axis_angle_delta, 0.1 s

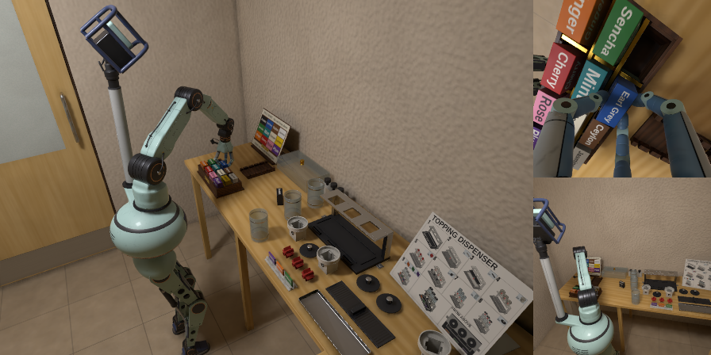R 451 321 76, -10 4 -99, 99 3 -10, 31, tips 0 -30 147, 19 11 145, -16 10 146. Base. Camera -169 -1472 1130, 38 76 -53, 88 -47 -5

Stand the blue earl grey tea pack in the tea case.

position: 0.0 0.0 -1.0; rotation: 0.55 -0.83 -0.10 0.2; gripper: 1.6; thumb: 0.0 1.1 -0.4; index: 0.0 -0.6 -0.1; middle: 0.2 -0.9 -0.2
